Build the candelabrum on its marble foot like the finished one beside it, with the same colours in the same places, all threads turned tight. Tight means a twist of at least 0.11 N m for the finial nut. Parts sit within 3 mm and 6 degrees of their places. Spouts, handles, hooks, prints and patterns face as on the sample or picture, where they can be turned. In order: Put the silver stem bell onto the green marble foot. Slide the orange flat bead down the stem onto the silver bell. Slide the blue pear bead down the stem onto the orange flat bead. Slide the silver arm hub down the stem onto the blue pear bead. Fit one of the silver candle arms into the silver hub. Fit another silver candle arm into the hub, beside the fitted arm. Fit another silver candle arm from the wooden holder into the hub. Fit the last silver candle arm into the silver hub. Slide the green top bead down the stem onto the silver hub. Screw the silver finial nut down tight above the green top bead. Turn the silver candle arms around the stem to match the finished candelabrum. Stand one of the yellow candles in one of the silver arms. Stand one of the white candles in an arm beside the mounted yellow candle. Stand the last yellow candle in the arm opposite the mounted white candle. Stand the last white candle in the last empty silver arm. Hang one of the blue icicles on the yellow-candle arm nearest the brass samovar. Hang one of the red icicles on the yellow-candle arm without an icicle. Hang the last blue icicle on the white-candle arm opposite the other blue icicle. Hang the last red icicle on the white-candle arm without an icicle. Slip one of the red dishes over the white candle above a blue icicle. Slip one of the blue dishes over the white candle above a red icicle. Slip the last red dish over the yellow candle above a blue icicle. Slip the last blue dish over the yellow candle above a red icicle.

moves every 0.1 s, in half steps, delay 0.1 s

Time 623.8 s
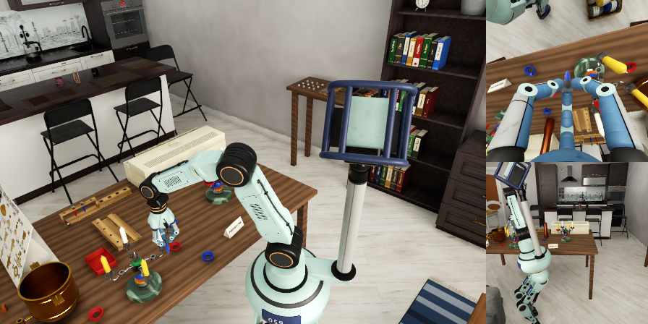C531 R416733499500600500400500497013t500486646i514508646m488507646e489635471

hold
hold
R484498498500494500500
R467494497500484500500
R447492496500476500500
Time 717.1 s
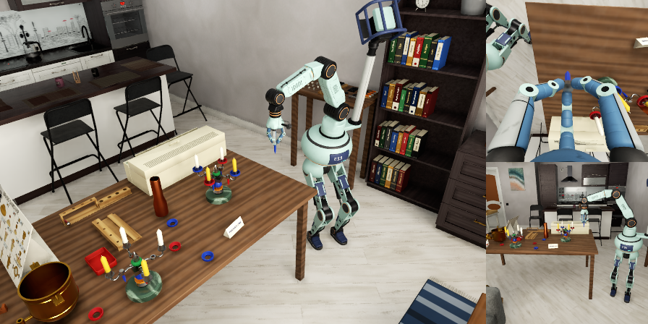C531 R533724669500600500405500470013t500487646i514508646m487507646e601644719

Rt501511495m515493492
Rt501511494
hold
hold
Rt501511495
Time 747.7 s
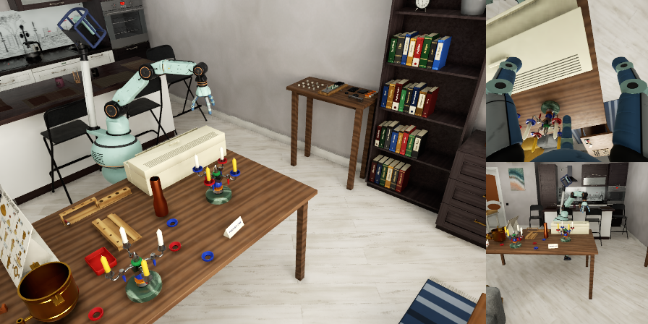C531 R428717781500600500600500494142t500418646i571541647m429541647e345660803

B468498494
B464498493
B459498493
B455497492
B452497491
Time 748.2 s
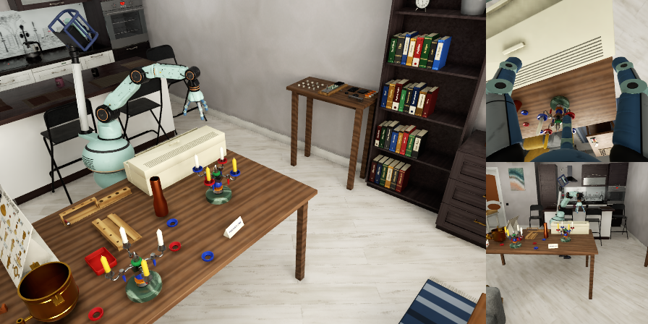C531 R418717761500600500600500491142t500418646i571541647m429541647e335660786

B448497490
B444497490
B440496490
B437496489
B435496488
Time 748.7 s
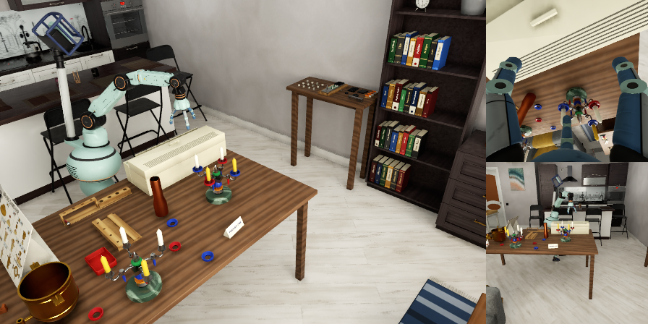C531 R398717726500600500599500487142t500418646i571541647m429541647e316660753

B432496488
B430496488
B430496487
B428496486
B426496487
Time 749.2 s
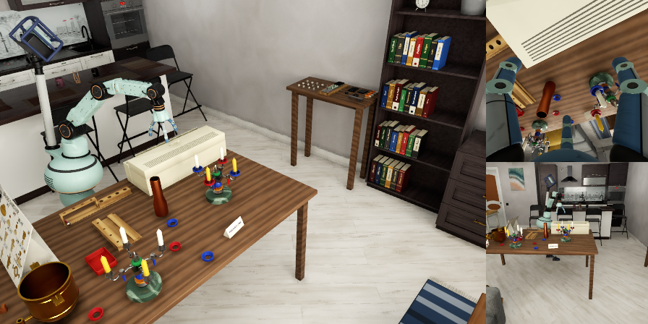C531 R377717692500600500598500483142t500418646i571541647m429541647e298660725

B425496487
B424496486
B425496486
B426496487
B427496487
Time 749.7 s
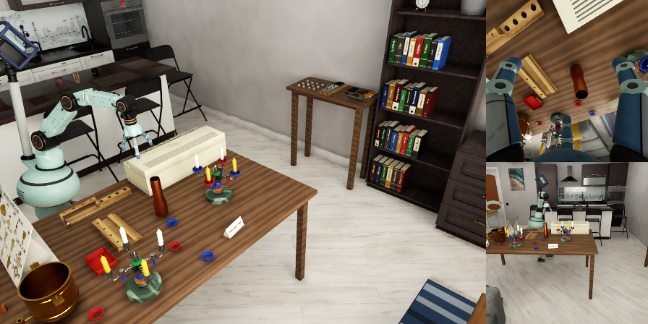C531 R349717652500600500597500478142t500418646i571541647m429541647e272660689

B428496487
B427496487
B429496487
B432496488
B434496488
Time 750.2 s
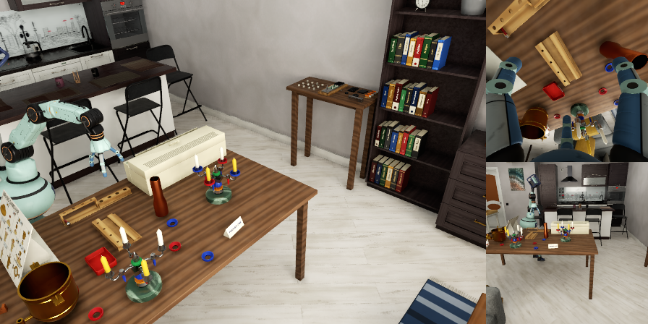C531 R320717615500600500596500473142t500418646i571541647m429541647e245660656

B437496489
B439497489
B442497489
B446497490
B449497491
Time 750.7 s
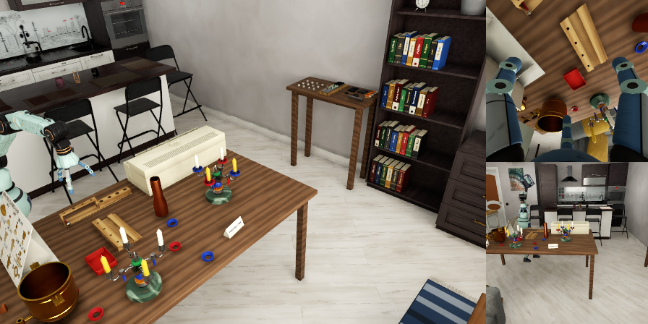C531 R295717585500600500595500469142t500418646i571541647m429541647e221660628

B453497492
B457497492
B461497493
B465498494
B470498495
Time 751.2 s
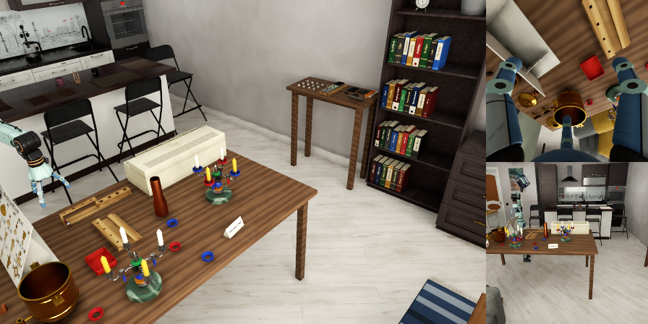C531 R276717564500600500594500466142t500418646i571541647m429541647e203660609

B475498495
B479499496
B484499497
B490499498
B495500499
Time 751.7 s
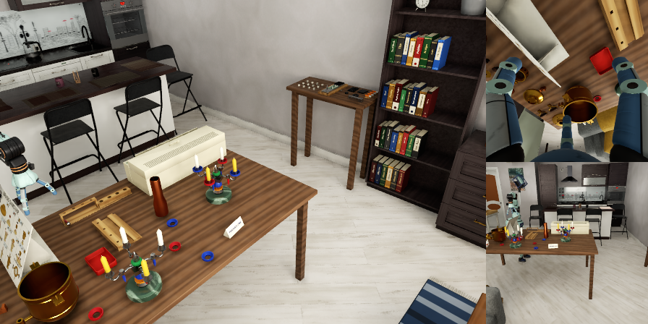C531 R266717553500600500594500465142t500418646i571541647m429541647e192660598

hold
hold
hold
hold
R509500513500492500500
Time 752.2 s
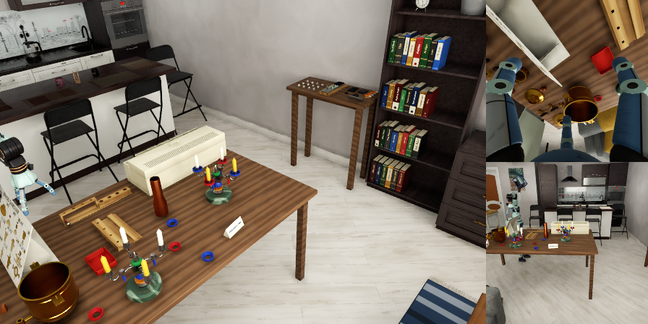C531 R266717553500600500594500465142t500418646i571541647m429541647e191660598

R518502531502484499500
R528508551502474499500
R532514565502468499500
R530522569502464499500
R524532568503462498500
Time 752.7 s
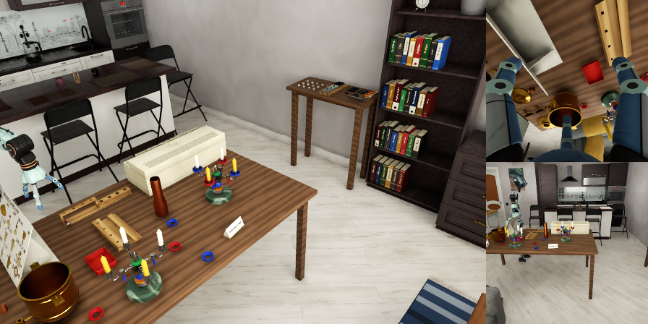C531 R272720565501600501599499485142t500418646i571541647m429541647e193660602

R517544563503464498500
R509552558503464498500
R500560552503464498500
R493564545502464499500
R488566536502464499500
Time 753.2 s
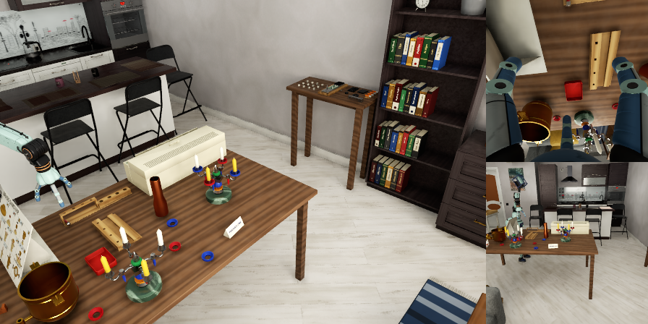C531 R274735582501600504597498523142t500418646i571541647m429541647e194657611

R483570532504464500500
R481572529504464500500
R480572527503464501500
R478572528503462501500
R480572527503464501500
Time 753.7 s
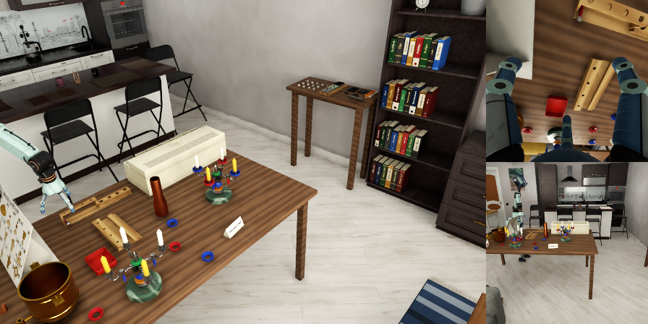C531 R269753590500600507586496552142t500418646i571541647m429541647e194657614

R481572526503464501500
R482574524503464501500
R484574520503464501500
R489576516503464501500
R493574512503466501500
